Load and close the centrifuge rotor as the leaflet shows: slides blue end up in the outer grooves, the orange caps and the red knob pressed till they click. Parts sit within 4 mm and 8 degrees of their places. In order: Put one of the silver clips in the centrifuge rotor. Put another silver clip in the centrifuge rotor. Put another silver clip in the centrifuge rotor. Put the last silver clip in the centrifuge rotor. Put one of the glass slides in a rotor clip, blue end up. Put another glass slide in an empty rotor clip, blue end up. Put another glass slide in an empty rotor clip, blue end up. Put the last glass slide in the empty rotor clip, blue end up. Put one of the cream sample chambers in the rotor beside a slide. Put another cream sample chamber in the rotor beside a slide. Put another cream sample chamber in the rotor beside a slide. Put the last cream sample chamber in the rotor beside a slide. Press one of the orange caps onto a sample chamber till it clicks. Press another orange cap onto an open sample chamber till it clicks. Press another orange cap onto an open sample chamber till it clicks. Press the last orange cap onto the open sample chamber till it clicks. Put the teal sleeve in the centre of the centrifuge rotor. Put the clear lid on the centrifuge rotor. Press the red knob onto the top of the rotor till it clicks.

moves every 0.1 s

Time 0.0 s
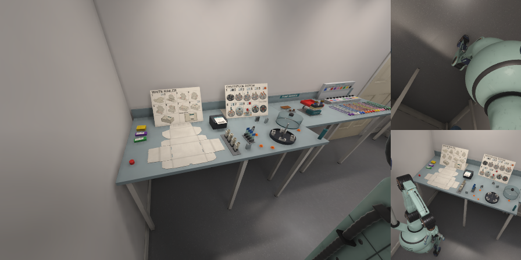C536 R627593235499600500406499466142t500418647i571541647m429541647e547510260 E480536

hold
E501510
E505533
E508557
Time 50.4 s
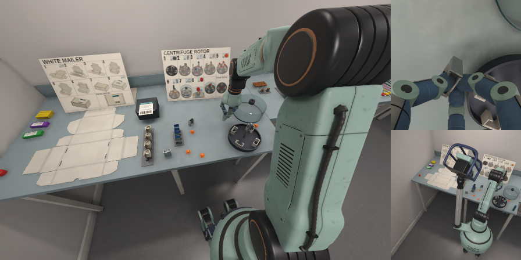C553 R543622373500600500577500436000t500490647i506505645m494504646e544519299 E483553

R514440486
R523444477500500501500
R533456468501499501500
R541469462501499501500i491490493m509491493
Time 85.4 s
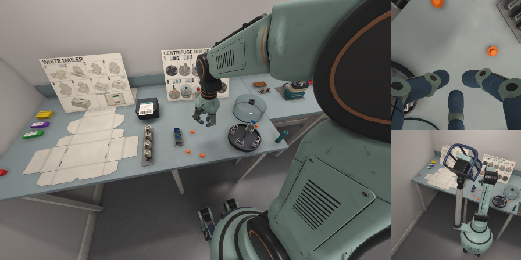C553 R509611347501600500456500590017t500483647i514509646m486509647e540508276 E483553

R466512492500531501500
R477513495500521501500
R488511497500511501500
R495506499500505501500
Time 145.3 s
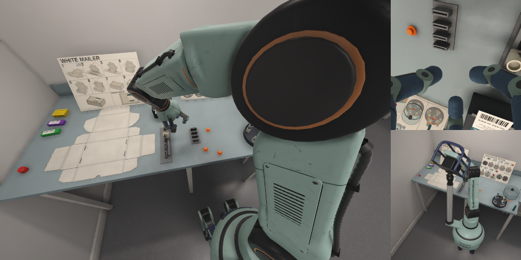C553 R477612349523592530403519517035t500474647i522513647m477513646e522514282 E483553

R458519495501478501500
R471519497501484501500
R485518498500492501500
R494512500500497501500
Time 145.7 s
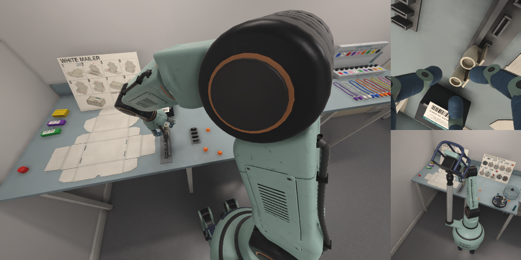C553 R463620347515592535402519493035t500474647i522513647m477513646e516517284 E483553

hold
hold
R501500500500500500500
Rt500501500i499499500m501500500
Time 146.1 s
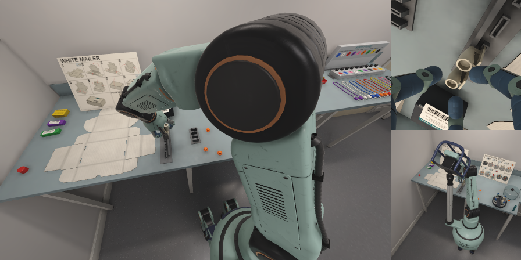C553 R463621348514592536402518492035t500474647i522513647m477513646e515518284 E483553

R500506500500499500500t500504498i495497498m504498498
R500513500500498500500t500501500i499499500m501499500
R500521500
R500526500i502501501
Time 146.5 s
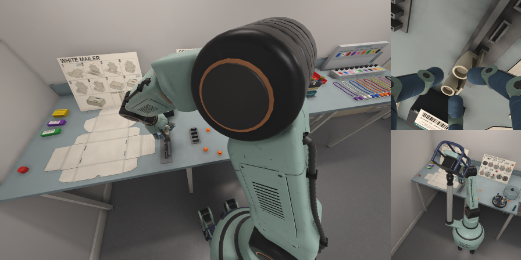C553 R463626348514592536402518490032t500476646i520511646m479512646e513519285 E483553

R500520500
hold
hold
hold
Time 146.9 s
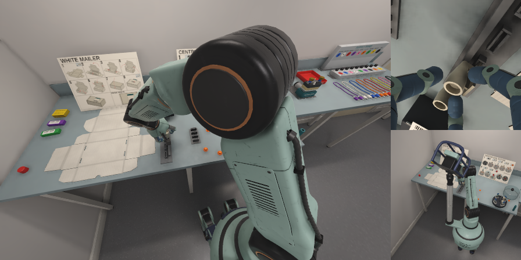C553 R463631347514592536402518490033t500475647i521512647m478512646e512521287 E483553

R500500500
Rt500504500i497498500m503499500
Rt500505500i496498500m504498500
Rt500505500i495498500
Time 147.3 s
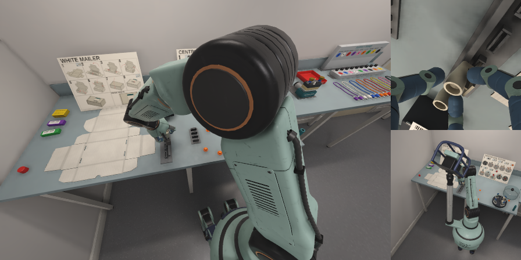C553 R463631347514592536402518490030t500478647i520511647m480511646e512521287 E483553

Rt500504500i496498500m504498500
Rt500501500i498499500m501500500
Rt500506497i493496496m507496496
Rt500511494i486492492m514492492
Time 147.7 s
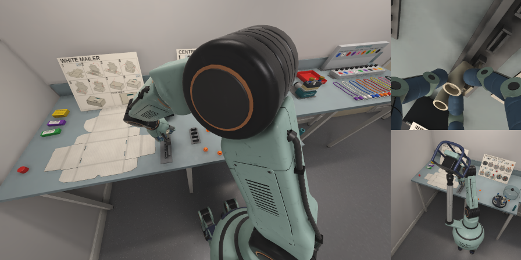C553 R463631347514592536402518490021t500482646i515508646m483510646e512521287 E483553

Rt500514493i483490490m518489490
Rt500512495i487493493m515490492
R500491500t500508497i492496496m510491495
R501479500
